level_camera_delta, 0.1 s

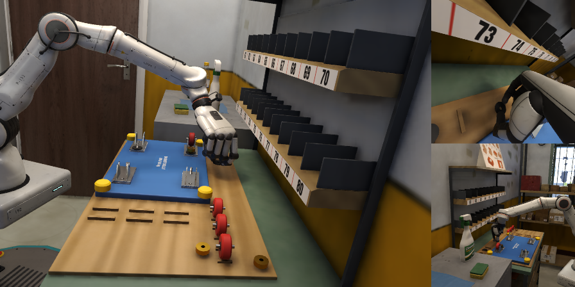R 54 383 946, 2 100 -3, 69 -4 -73, 15, tips 24 38 155, 25 85 157, 9 64 90, -14 60 81, -31 59 73. Base. Camera 423, 4 31 95, 99 -12 0

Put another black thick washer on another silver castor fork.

R469481462501478500485t500509497i501492496m500500500r500501499l500500500 B500500500
